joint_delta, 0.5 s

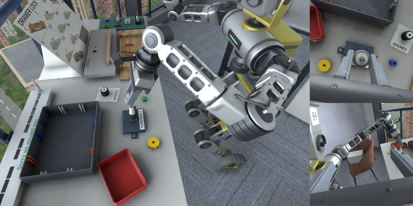R joints 65 45 -2 98 -41 89 -19, 343 -206 335, -10 99 -7, 99 10 -4, 110. L joints 101 44 -73 90 -101 97 45, 548 239 138, 43 2 -90, 3 -100 0, 31. Torso joints 242. Base. Camera 520 637 564, -8 -64 -76, -99 14 -1

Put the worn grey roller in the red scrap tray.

L573468516384510566447490 B500500500
